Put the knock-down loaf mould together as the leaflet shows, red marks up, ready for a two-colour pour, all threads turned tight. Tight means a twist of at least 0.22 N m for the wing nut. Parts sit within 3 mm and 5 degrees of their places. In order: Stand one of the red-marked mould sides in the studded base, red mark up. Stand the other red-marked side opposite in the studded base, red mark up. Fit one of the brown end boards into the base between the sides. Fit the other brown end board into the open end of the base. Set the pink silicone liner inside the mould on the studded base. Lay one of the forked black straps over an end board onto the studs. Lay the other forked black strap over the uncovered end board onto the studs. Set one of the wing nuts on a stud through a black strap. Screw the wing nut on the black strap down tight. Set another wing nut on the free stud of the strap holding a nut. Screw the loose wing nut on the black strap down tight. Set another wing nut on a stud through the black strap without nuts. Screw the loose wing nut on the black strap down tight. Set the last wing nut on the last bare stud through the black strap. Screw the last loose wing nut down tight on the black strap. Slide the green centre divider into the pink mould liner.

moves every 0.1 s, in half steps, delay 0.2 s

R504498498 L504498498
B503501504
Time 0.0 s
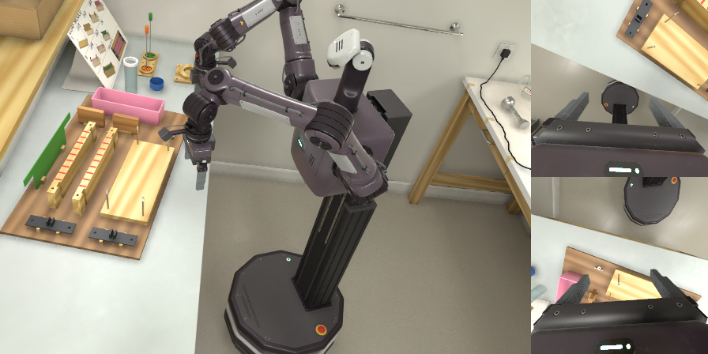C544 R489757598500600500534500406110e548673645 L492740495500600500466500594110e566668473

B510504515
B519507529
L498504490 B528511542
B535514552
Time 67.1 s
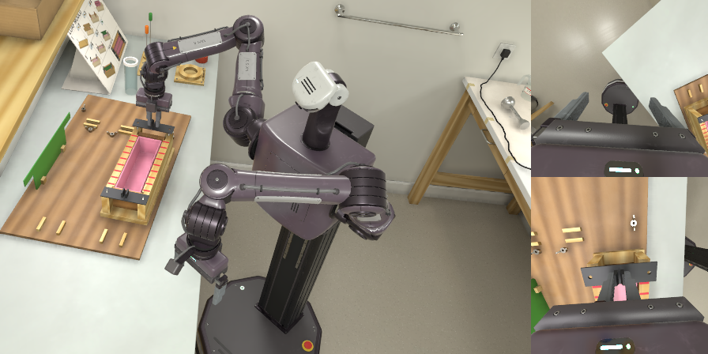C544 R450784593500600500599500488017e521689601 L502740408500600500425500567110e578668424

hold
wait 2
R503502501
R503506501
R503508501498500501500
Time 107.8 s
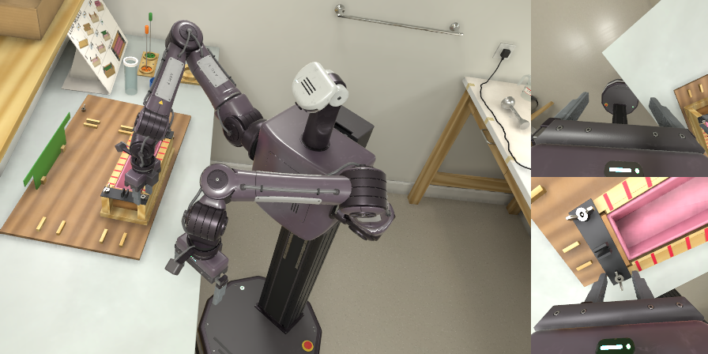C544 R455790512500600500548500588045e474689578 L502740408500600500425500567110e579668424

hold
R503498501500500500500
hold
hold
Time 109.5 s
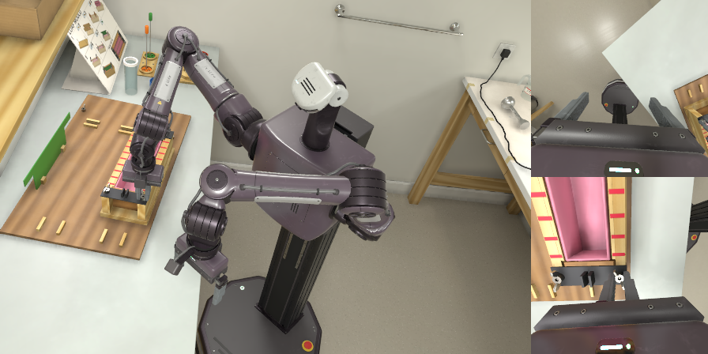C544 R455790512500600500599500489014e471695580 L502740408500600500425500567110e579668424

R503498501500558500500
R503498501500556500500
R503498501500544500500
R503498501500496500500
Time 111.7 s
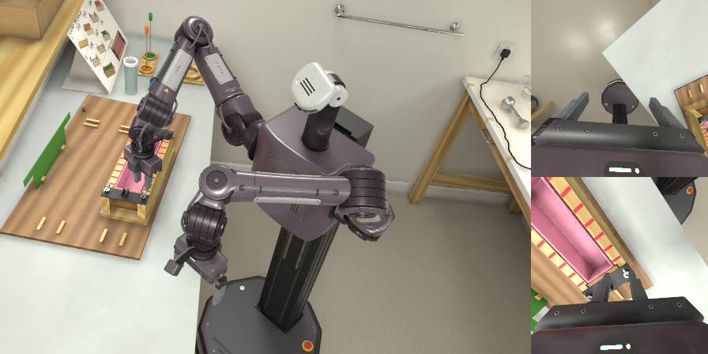C544 R453779519500600501579501439032e483686584 L502740408500600500425500567110e579668424

R480488607500510500500e565494528
R483490604500508500500
R484492597501508502500
R487498578503506501500e525500506
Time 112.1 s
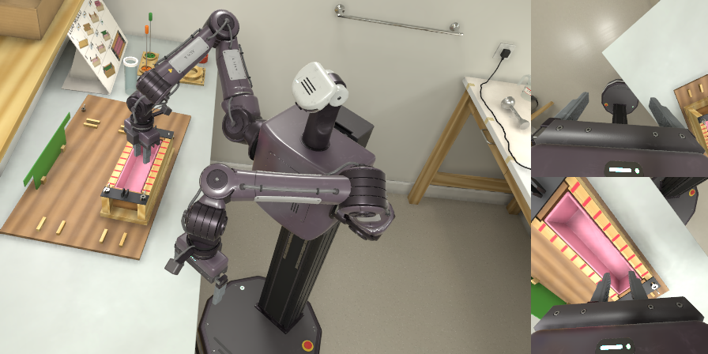C544 R449775542500600500575500434032e501683593 L502740408500600500425500567110e578668424

R492504556502504499500e508506507
R496508530
R500506509
R504504498
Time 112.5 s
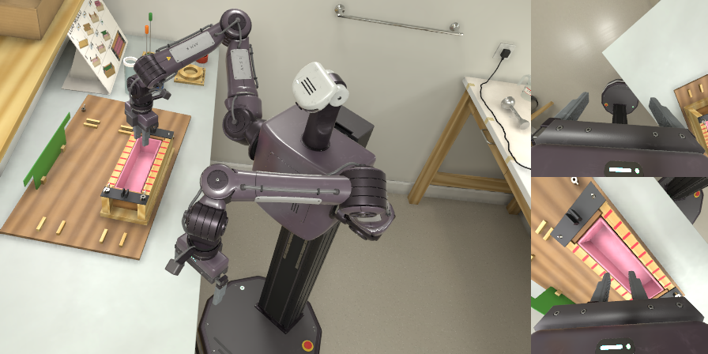C544 R445775560500600499572499431032e509683595 L502740408500600500425500567110e578668424

hold
hold
hold
hold
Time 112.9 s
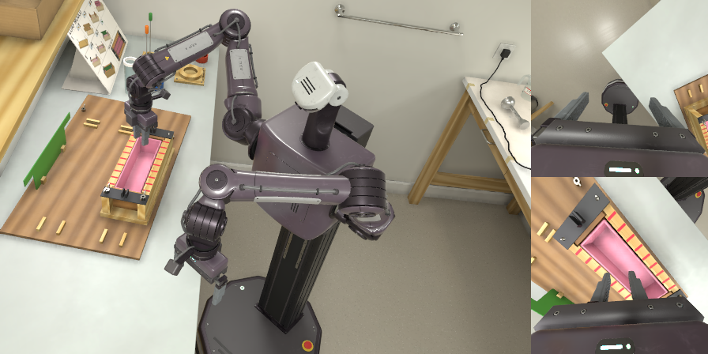C544 R445776561500600500572500430032e508683595 L502740408500600500425500567110e578668423

B497506492
B491516478
B486524467
R513492501 B486523469
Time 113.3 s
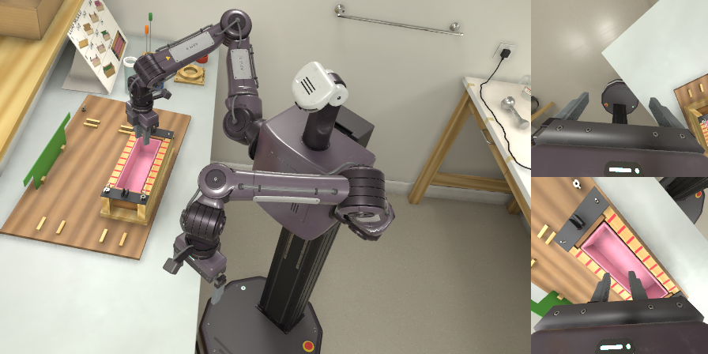C544 R447776563501600500571499429032e510683596 L501740409501600500427500568110e579668423

B492513483
hold
hold
hold
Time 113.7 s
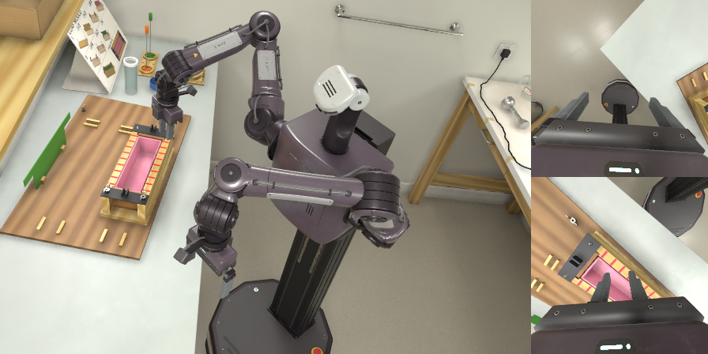C544 R464774570499600500565501424032e528683599 L507739412499600500432499573110e582668421

hold
hold
hold
hold
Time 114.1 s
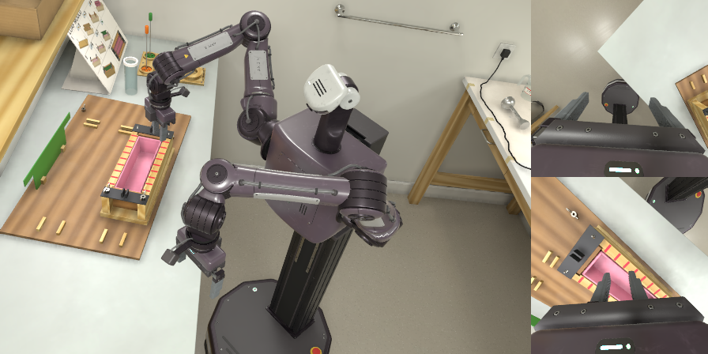C544 R459776570501600500565499424032e526683599 L502740413501600500432501573110e580668422

hold
hold
R501496517500496500500 L500500500
R508492538500492500500
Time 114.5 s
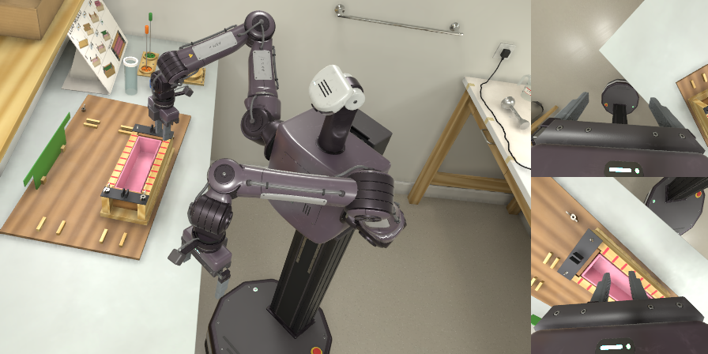C544 R460776570500600500565500424032e526683599 L504740412500600500432500573110e581668421

R514506561501486502500e521514513
R513526582501480502500e519522518
R511542594500478500500
R509548599500478500500
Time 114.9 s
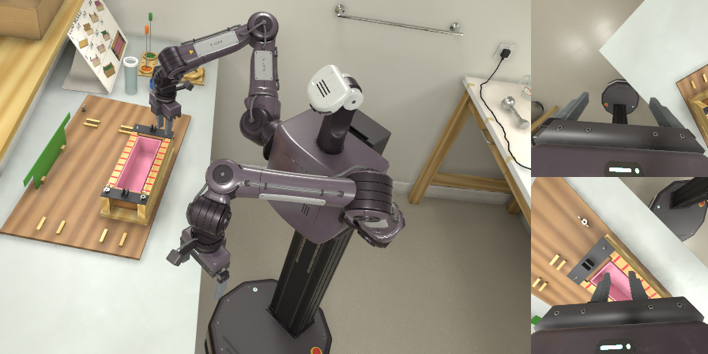C544 R462778583500600500573500432032e531685600 L504740412500600500432500573110e581668421

R511552598500476500500
R512554595501476502500
R513562582503480501500
R510568566503484501500
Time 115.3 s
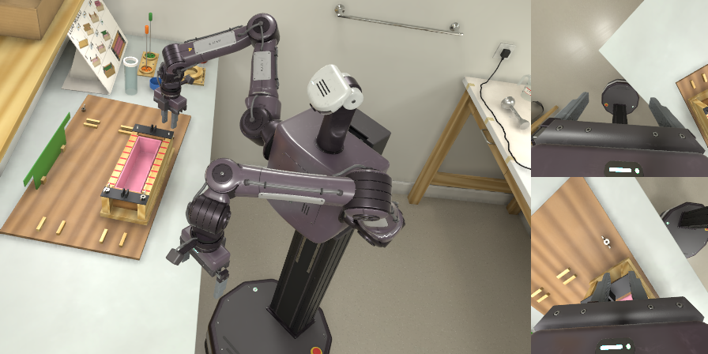C544 R463789602500600499583499444032e532685601 L504740412500600500432500573110e581668421

R505562540500490500500e468518508
R503548516e471514504
R503530503
R504512498
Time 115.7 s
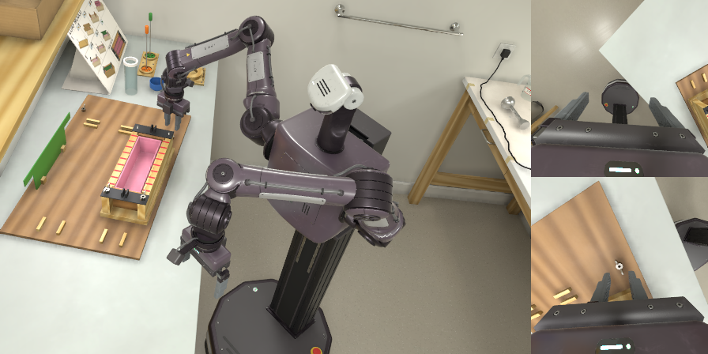C544 R464803615501600499588499453032e527689603 L504740413500600500432500573110e581668421

R504502498501500502500
hold
hold
hold
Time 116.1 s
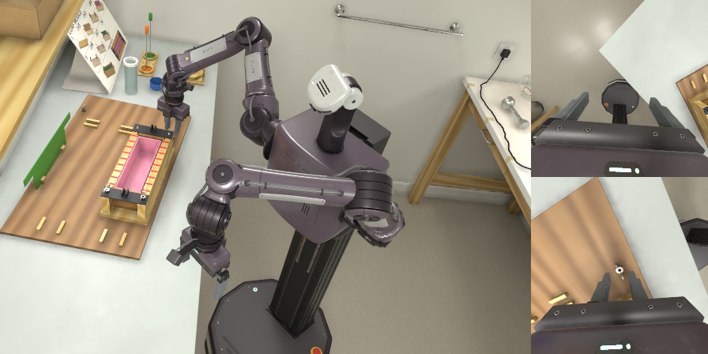C544 R465806615500600500588500453032e525691603 L504740412500600500432500573110e581668421

hold
hold
hold
R504498498
hold
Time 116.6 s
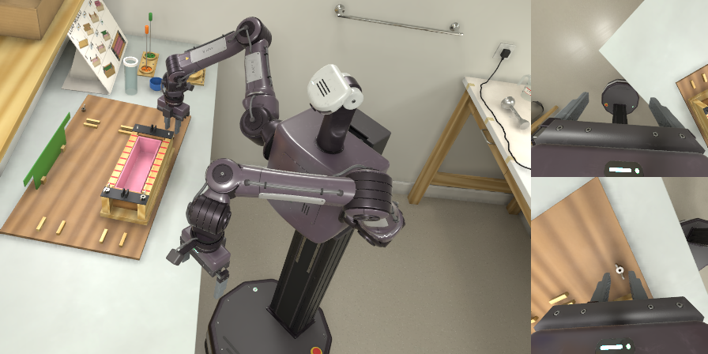C544 R464806615500600500588500453032e525691603 L504740412500600500432500573110e581668421

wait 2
R502510499
R501522497
R501528497
R502528499
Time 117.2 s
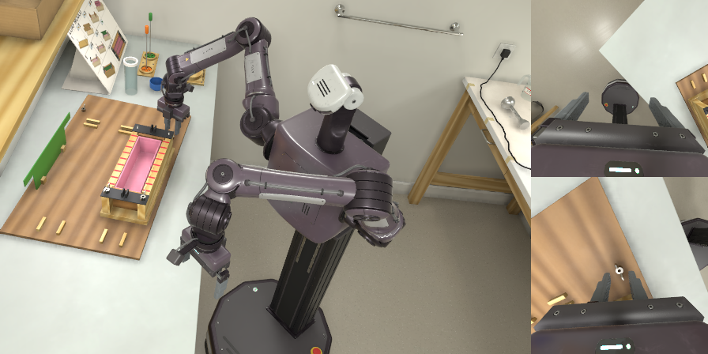C544 R464808615500600500588500453032e524691604 L504740412500600500432500573110e581668421

R503524501
R504520500
R504510498
R503502501
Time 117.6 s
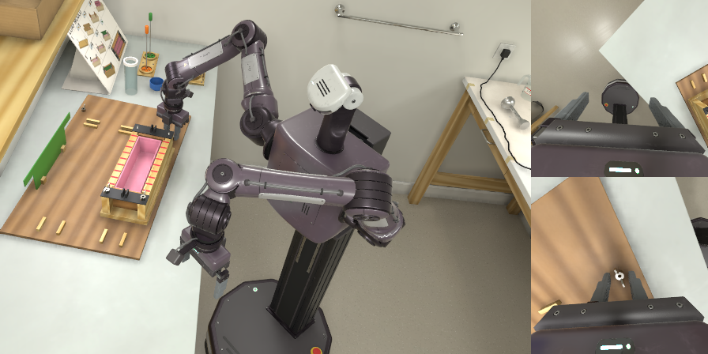C544 R464814615500600500588500453032e522694605 L504740412500600500432500573110e581668421

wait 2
R504498498500500500468
hold
R503498501
hold
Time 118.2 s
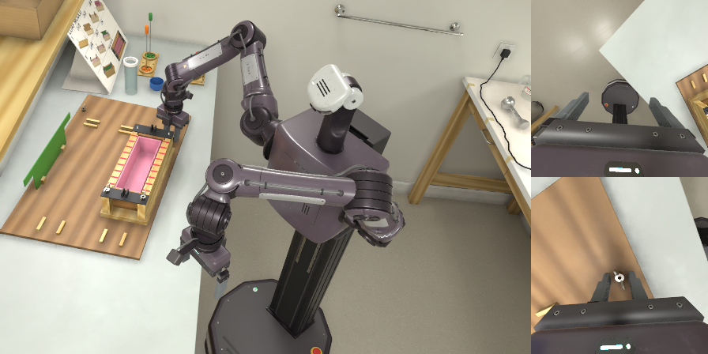C544 R464815614500600500588500453032e521695605 L504740412500600500432500573110e581668421

hold
hold
R502494499
R503474497501494502500
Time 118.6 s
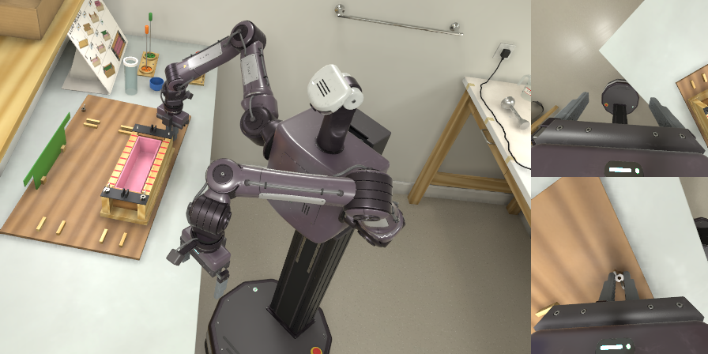C544 R464815614500600500588500453014e521695605 L504740412500600500432500573110e581668421

R504450494501484502500
R504426485500456500500
R504414474500428500500
R505422467500410500500
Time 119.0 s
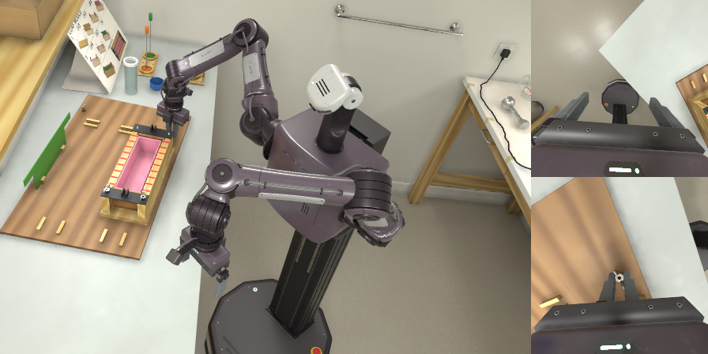C544 R464810614499600500591501458014e524692604 L504740413500600500432500573110e581668421

R503436463500402500500
R504446465499400498500e504458465
R504452465499400498500e520486491
R504452465498400501500e539524524
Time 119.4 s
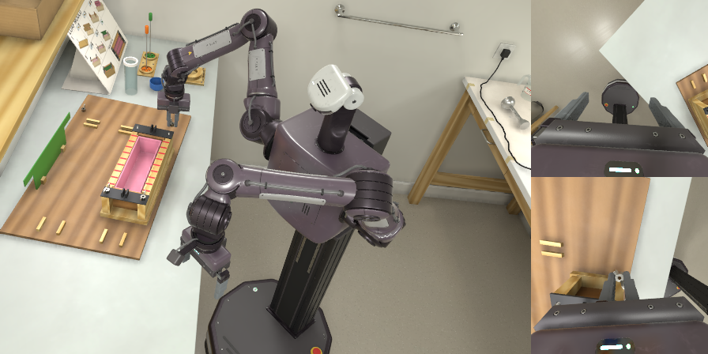C544 R465791606500600500595500531014e528676594 L504740412500600500432500573110e581668421

R506454464498398501500e541540537
R507458466500398500500e524536529
R504468465500402500500e511526519
R503488468500414500500e500528520
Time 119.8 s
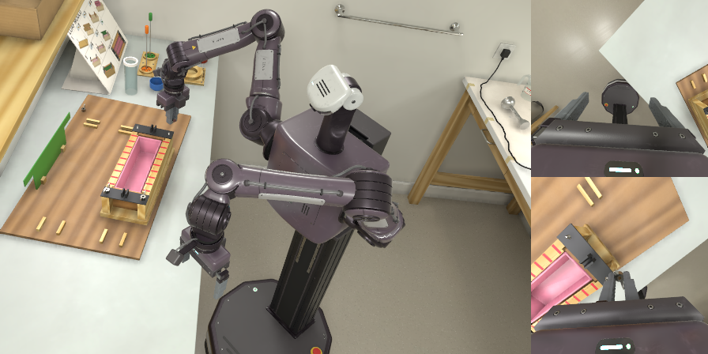C544 R465782599499600500554501584014e535681598 L504740412500600500432500573110e581668421

R504508474500430500500e493522514 L502500499
R502526486500456500500e485512507
R504536494500478500500e483510506
R505526498
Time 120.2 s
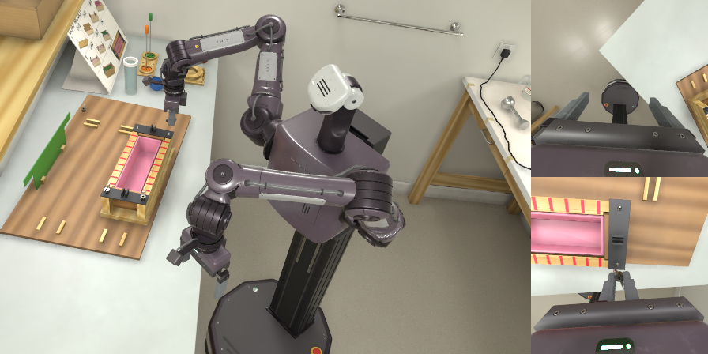C544 R466780592500600500491500600014e537686602 L504740412500600500432500573110e581668421

R502512499
R504504500500500500500
hold
hold
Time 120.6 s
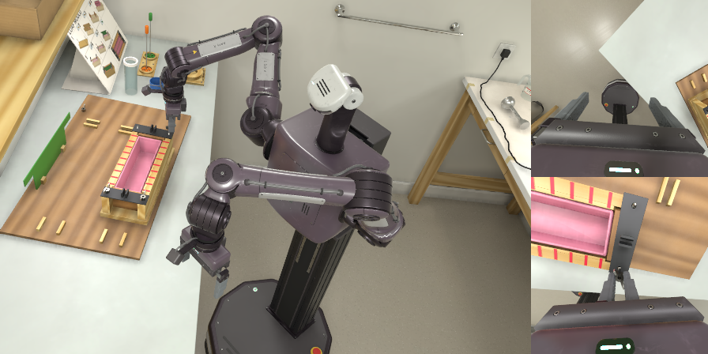C544 R466786592500600500482500598014e535688603 L504740413500600500432500573110e581668421

R502498499
hold
R500502500
R498506501
R497508499
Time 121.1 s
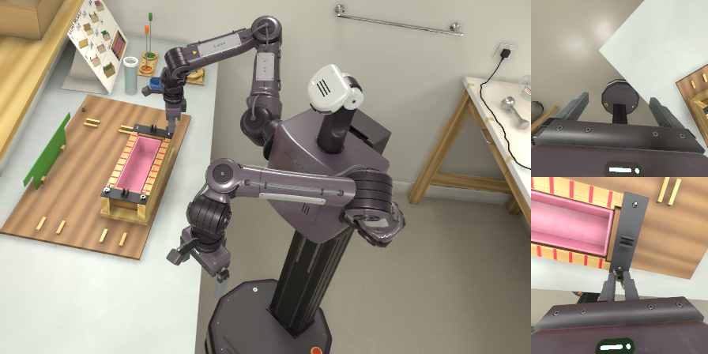C544 R466786592500600500481500598014e535688603 L504740412500600500432500573110e581668421

R497508499
R498508501
R500508500
R504510500
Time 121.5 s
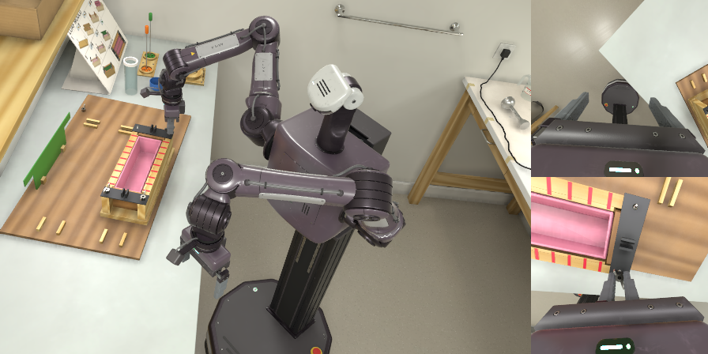C544 R465788592500600500481500598014e533688603 L504740412500600500432500573110e581668421

R504508500
R502504499
R504498498
hold
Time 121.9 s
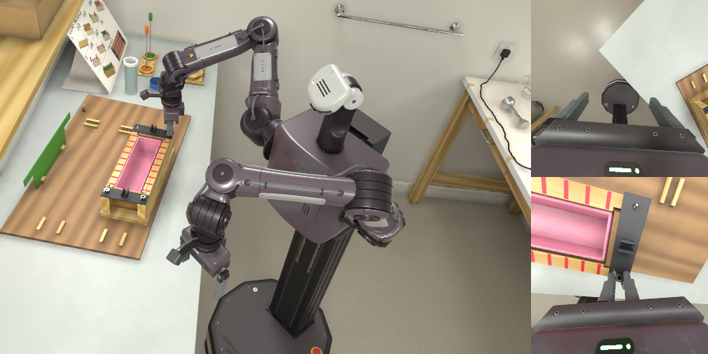C544 R464790592500600500481500598014e532689603 L504740412500600500432500573110e581668421

hold
hold
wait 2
R502498499500544500500
R502500499500586500500
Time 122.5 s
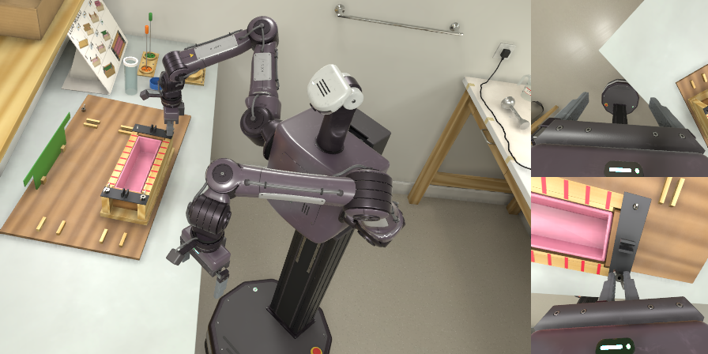C544 R464790592500600500481500598014e532689603 L504740413500600500432500573110e581668421

R502500499500600500500
R502500499500602500500
R502500499500602500500e499528513
R503500501500602500500
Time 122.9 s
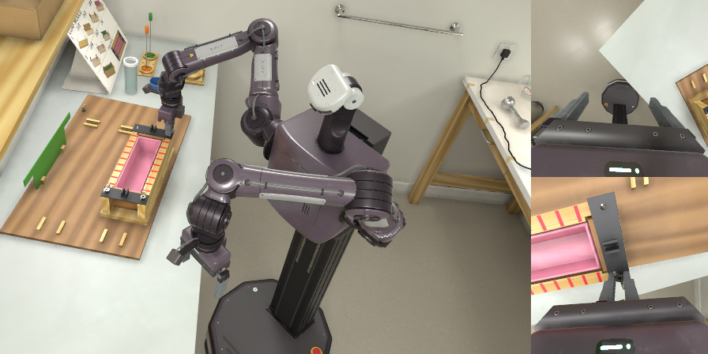C544 R464790591500600500542500591014e532693605 L504740412500600500432500573110e581668421

R503500501500602500500
R503500501500602500500e496498500
R503500501500602500500
R503500501500594500500
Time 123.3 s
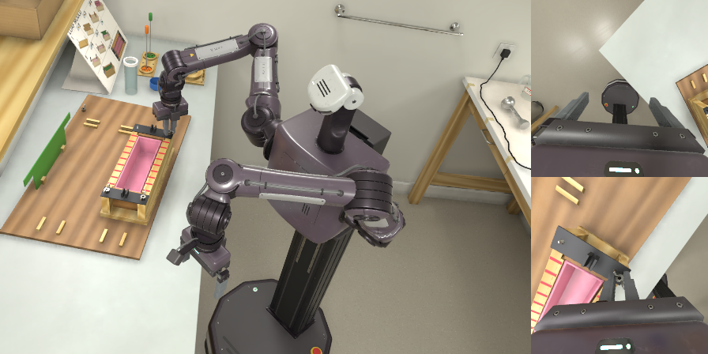C544 R464790591500600500590500543014e533697607 L504740412500600500432500573110e581668421

R503500501500558500500
hold
hold
hold
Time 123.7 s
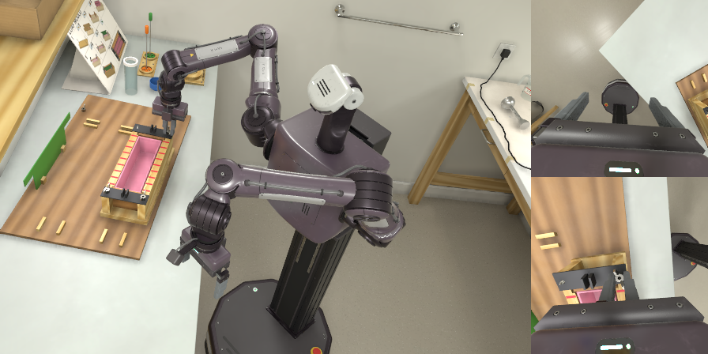C544 R464790591500600500598500481014e533698608 L504740412500600500432500573110e581668421

R505500502502500499531
hold
R505500502500500500500
hold
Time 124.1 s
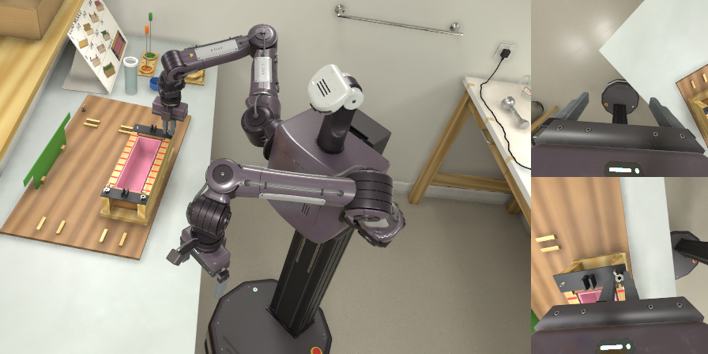C544 R464790591500600500598500480014e533698608 L504740412500600500432500573110e581668421

hold
hold
hold
hold
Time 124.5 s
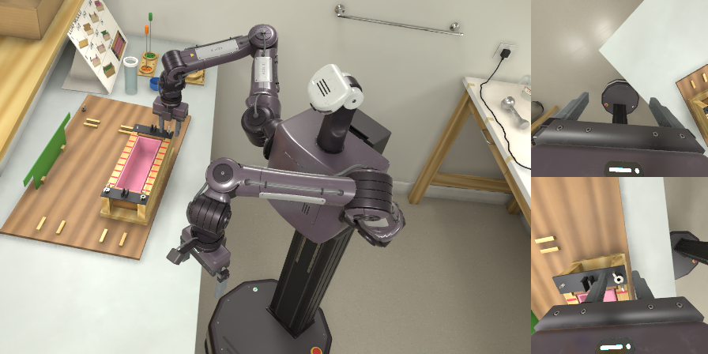C544 R464790592500600500598500480045e533698608 L504740413500600500432500573110e581668421

R508492503
R519482509
R532480517
R539490524
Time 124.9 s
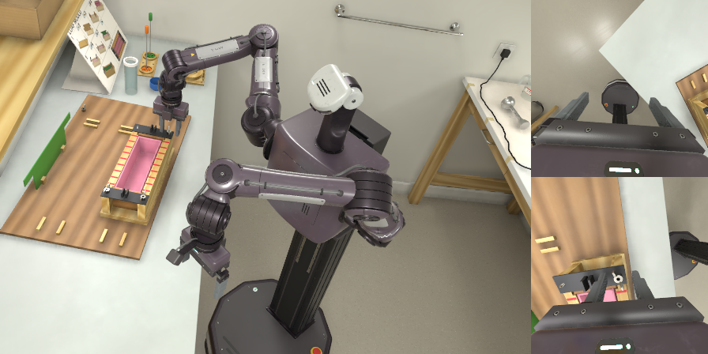C544 R465789592500600500598500480045e534697608 L504740412500600500432500573110e581668421

R541498519
R541498504e537532510
R535498484e525554517
R520498467e503524507
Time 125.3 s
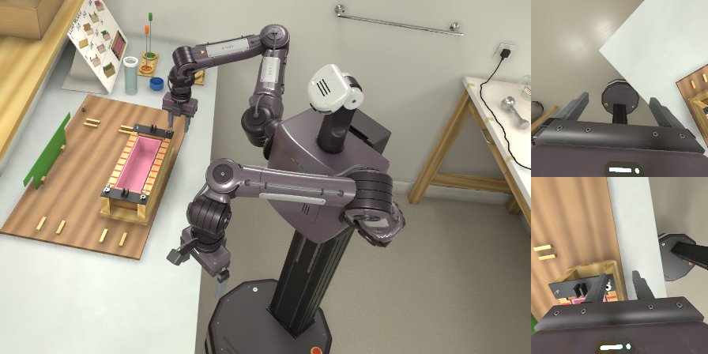C544 R473787596500600500598500480046e542696607 L504740412500600500432500573110e581668421

R500498456e479486498
R482500451e458472495
R470500457e450470492
R464498472e449472490
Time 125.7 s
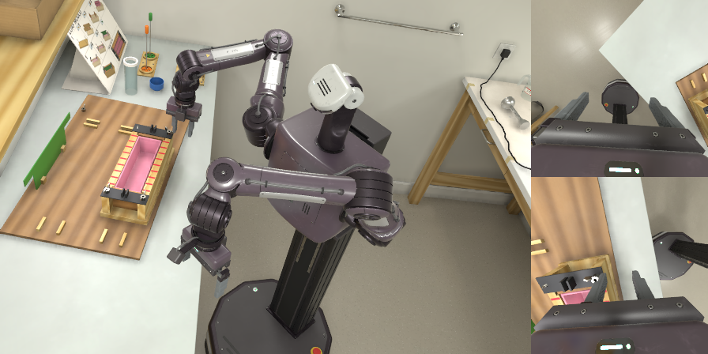C544 R475787589500600501598500479045e545700608 L504740413500600500432500573110e581668421

R464498498e458478490
R471498519
R488500536
R506498548
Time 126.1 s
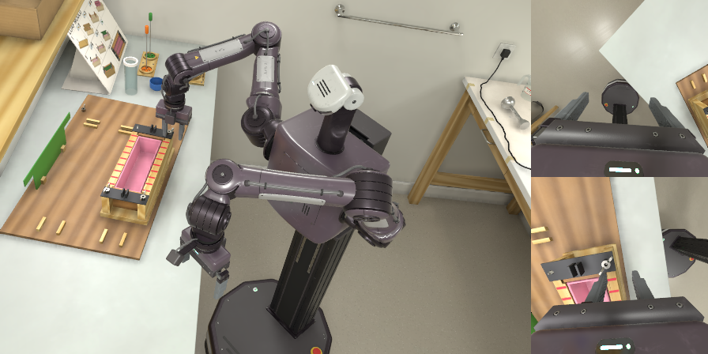C544 R467787585500600500598500480045e535694606 L504740412500600500432500573110e581668421

R523498547
R535498539
R541498523e539512504
R543498503e540556521
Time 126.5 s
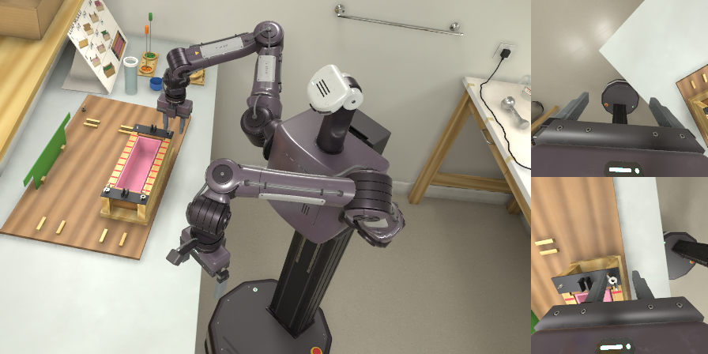C544 R468787594500600500598500480045e537693606 L504740412500600500431500573110e581668421

R534500483e526564523
R519498463e501522508
R499498454e477484497
R482498451e460472494
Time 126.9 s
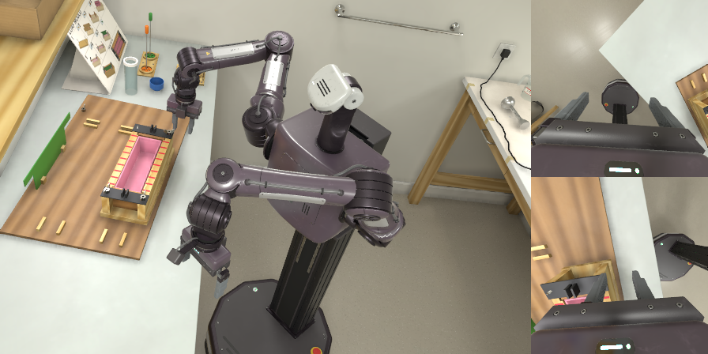C544 R476788594500600500598500480045e546702608 L504740413500600500432500573110e581668421

R470498458e450472492
R463500475e447472489
R465500500e458478490
R472498521
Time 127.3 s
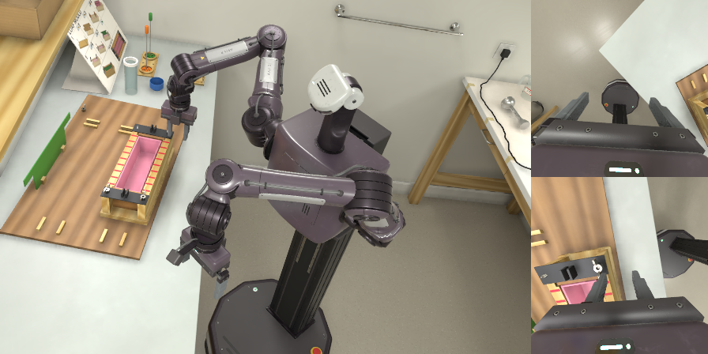C544 R470788584501600501598500480044e537695607 L504740412500600500432500573110e581668421

R486498537
R506498548
R523498547
R537498538
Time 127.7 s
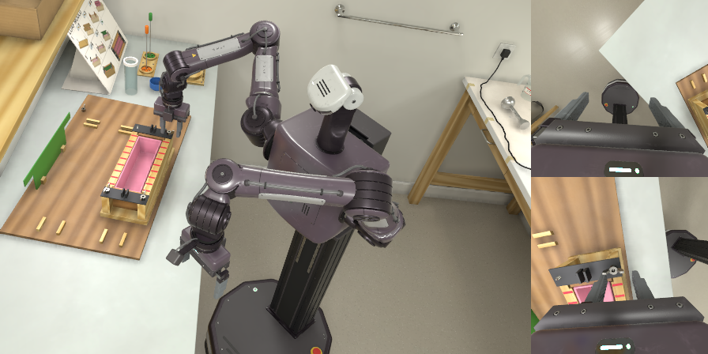C544 R466788589500600500598500480045e534694606 L504740412500600500432500573110e581668421

R544498520e539514504
R543498498e541560523
R533500481e524566524
R517500464e499520507
